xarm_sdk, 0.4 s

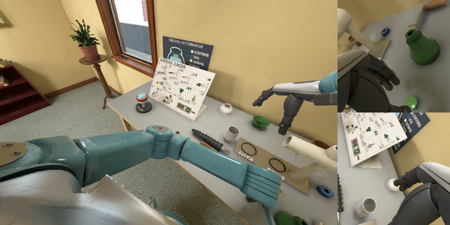R 487 -123 294, 0 0 -100, 87 49 0, 96, tips 15 -12 123, 21 106 124, 4 106 125. L 338 -201 57, 0 0 -100, -64 77 0, 40, tips 15 -20 124, 21 -74 125, 4 -75 125. Base. Camera 128 38 544, 63 33 -70, 46 -89 0
right.set_servo_cartesian([486.5, -123.3, 294.5, -179.9, 0.1, 119.2])
right.set_gripper_position(850)
right.move_thumb(15.0, -12.0, 123.1)
right.move_index(21.2, 105.7, 124.2)
right.move_middle(4.1, 106.3, 125.3)
left.set_servo_cartesian([338.2, -201.5, 57.5, -180.0, -0.2, -140.1])
left.set_gripper_position(352)
left.move_thumb(15.4, -19.6, 124.0)
left.move_index(21.2, -74.0, 125.4)
left.move_middle(3.9, -74.8, 124.9)
base.move(0.0, 0.0, 0.0)

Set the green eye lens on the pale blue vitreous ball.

left.set_servo_cartesian([340.2, -200.7, 18.1, -180.0, -0.2, -140.1])
left.set_gripper_position(357)
left.move_thumb(15.5, -19.3, 124.0)
left.move_index(21.2, -74.2, 125.4)
left.move_middle(3.9, -74.3, 125.0)
base.move(0.1, 0.0, 0.0)
